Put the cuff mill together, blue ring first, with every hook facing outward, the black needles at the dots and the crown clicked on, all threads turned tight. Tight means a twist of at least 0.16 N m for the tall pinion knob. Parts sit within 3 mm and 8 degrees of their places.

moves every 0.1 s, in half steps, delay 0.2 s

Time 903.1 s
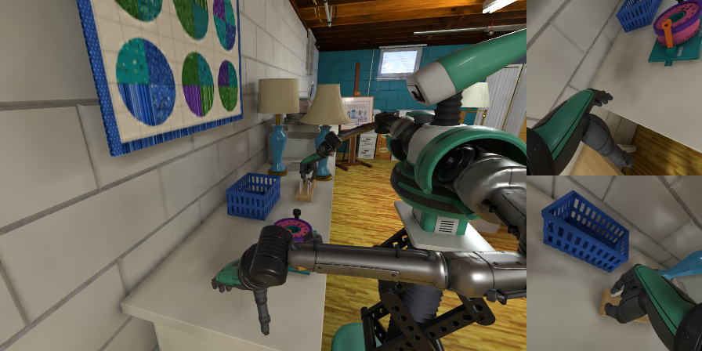C520 R554600526499600499411500545007t516530623i516559624m506543573r490540565l479539559e656544547 L492603344500600500556500417096t515517620i521389622m504388623r488388618l472391599e583543301

R515512543502478499500t499496502i499507502m500500501r500500501l500500501e535514488
R508514522t499498501e515508494
R504512509500496500500r500500501
R501508502
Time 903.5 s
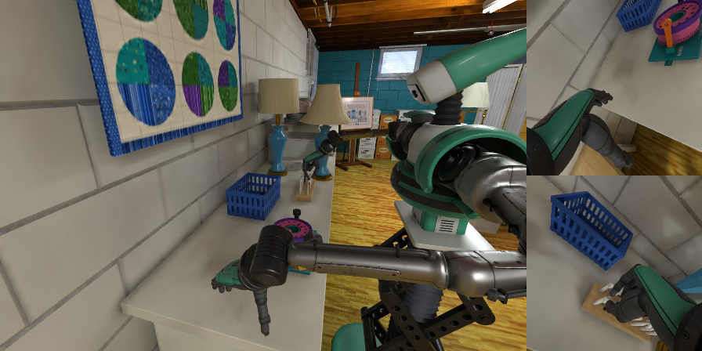C520 R558603537499600500404499529006t515531624i516561625m506543574r490540565l479539559e665549544 L492603344500600500556500417096t515517620i521389622m504388623r488388618l472391599e583543301

hold
hold
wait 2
R499516498
R496530498
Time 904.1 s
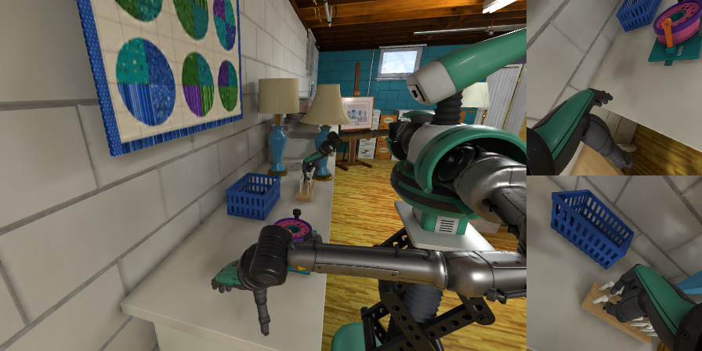C520 R558604537500600500404500528007t515530624i515562626m506543574r490540566l479539559e665548544 L492603344500600500556500417096t515517620i521389622m504388623r488388618l472391599e583543301

R496532498
R499522498
R500510500
hold
